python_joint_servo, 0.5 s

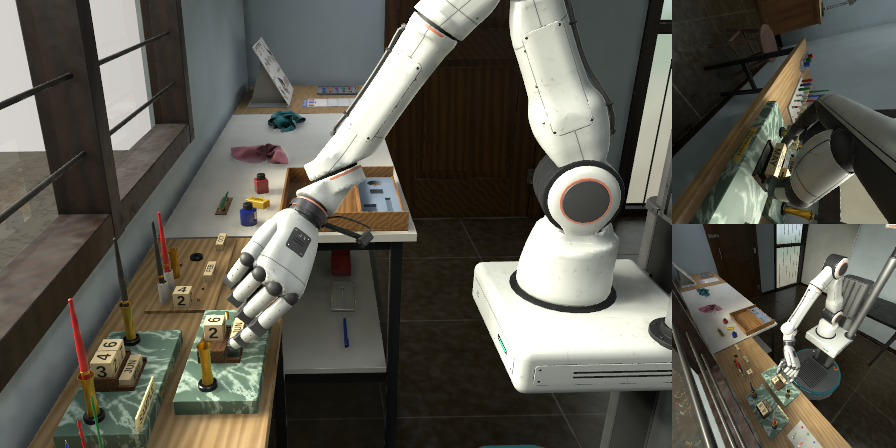R joints 9 14 132 -75 -50 2, 594 74 70, 65 0 -76, 1 100 1, 36, tips 21 27 177, 21 105 178, 9 64 89, -15 60 80, -31 60 72. Torso joints 478. Base. Camera 458 903 592, -2 -92 -39, -100 2 -1
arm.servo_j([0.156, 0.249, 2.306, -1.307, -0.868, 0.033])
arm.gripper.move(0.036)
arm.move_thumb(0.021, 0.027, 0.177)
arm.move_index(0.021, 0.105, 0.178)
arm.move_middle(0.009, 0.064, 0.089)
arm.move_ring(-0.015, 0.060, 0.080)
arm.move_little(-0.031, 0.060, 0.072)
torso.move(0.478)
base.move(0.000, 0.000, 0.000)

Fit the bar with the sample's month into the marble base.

arm.servo_j([0.160, 0.275, 2.299, -1.295, -0.881, 0.016])
arm.gripper.move(0.021)
arm.move_thumb(0.022, 0.041, 0.175)
arm.move_index(0.023, 0.092, 0.176)
